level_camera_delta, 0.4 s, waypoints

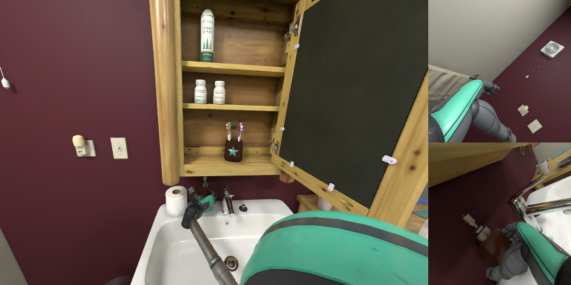R -39 504 684, -27 29 92, 96 0 28, 72, tips 15 3 125, 21 90 126, 4 89 125, -12 90 121, -28 90 109. L -594 103 -36, 21 8 97, 97 8 -21, 96, tips 15 12 123, 21 -106 124, 4 -106 125, -13 -107 122, -28 -104 102. Camera 593, 1 28 96, 100 -4 0

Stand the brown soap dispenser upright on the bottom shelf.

R500500500500500500492t500504500i500494500m500499500r500499500l500493500 L500500500
